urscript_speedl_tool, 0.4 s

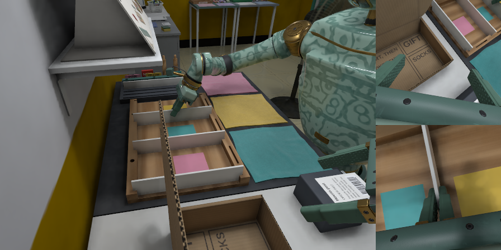R -58 465 760, -50 86 -9, -17 0 98, 5. L 200 280 242, -58 71 41, 57 -1 82, 110. Base. Camera 522, -1 57 82, 100 1 0

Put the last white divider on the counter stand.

speedl(in_tool([-0.001, 0.001, 0.001, 0.00, 0.00, 0.00]), a=5) # right
rq_move(208) # right
speedl(in_tool([0.000, 0.000, 0.000, 0.00, 0.00, 0.00]), a=5) # left
rq_move(0) # left
set_base([0.000, 0.000, 0.000])
